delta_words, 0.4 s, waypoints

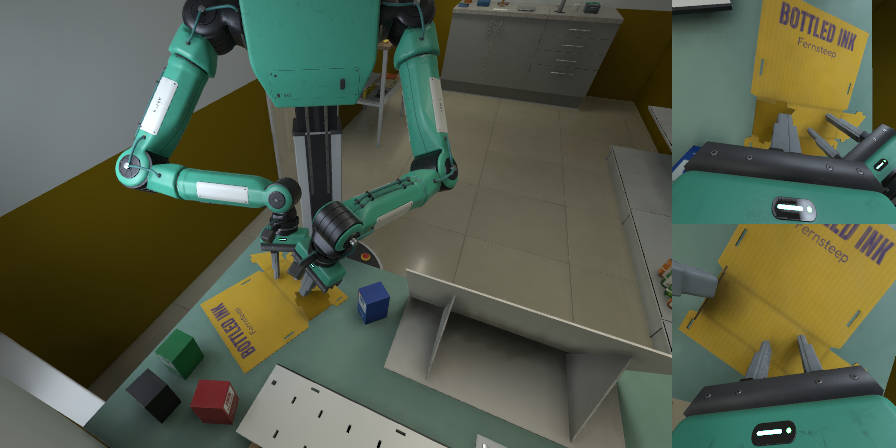R -134 655 542, -3 94 -35, -100 0 8, 40. L -77 607 455, -36 93 1, -63 -25 73, 0. Base. Camera 672, -1 67 74, 100 1 0

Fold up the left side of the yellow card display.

R down 11 away 1 tipaway 1 open 1 L right 24 up 23 near 13 tipnear 10 open 42 B500500500
